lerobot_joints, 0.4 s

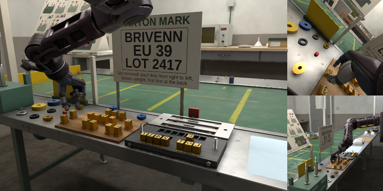R joints 85 -7 -113 96 -134 81 -68, 431 158 44, 0 -2 -100, 100 5 0, 17, tips 13 18 105, 13 60 106, 5 37 62, -8 34 55, -18 33 50. Torso joints 618. Base. Camera -54 -371 242, 84 48 -24, 49 -87 -1
{"j1.pos": 84.9, "j2.pos": -7.3, "j3.pos": -112.9, "j4.pos": 95.5, "j5.pos": -133.8, "j6.pos": 80.9, "j7.pos": -67.8, "grip.pos": 22, "thumb_x.pos": 12.9, "thumb_y.pos": 18.5, "thumb_z.pos": 104.6, "index_x.pos": 12.8, "index_y.pos": 60.3, "index_z.pos": 105.5, "middle_x.pos": 5.2, "middle_y.pos": 36.7, "middle_z.pos": 62.0, "ring_x.pos": -8.1, "ring_y.pos": 34.0, "ring_z.pos": 55.2, "little_x.pos": -17.5, "little_y.pos": 33.0, "little_z.pos": 50.0, "t1.pos": 618.5, "forward.pos": 0.0, "left.pos": 0.0, "turn_left.pos": 0.0}

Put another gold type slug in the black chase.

{"j1.pos": 81.5, "j2.pos": -7.5, "j3.pos": -113.3, "j4.pos": 93.6, "j5.pos": -136.6, "j6.pos": 80.9, "j7.pos": -68.0, "grip.pos": 11, "thumb_x.pos": 12.9, "thumb_y.pos": 23.5, "thumb_z.pos": 104.6, "index_x.pos": 12.8, "index_y.pos": 54.2, "index_z.pos": 105.5, "middle_x.pos": 5.2, "middle_y.pos": 37.0, "middle_z.pos": 62.6, "ring_x.pos": -8.1, "ring_y.pos": 34.0, "ring_z.pos": 55.2, "little_x.pos": -17.3, "little_y.pos": 33.0, "little_z.pos": 50.2, "t1.pos": 618.1, "forward.pos": 0.0, "left.pos": 0.0, "turn_left.pos": 0.0}
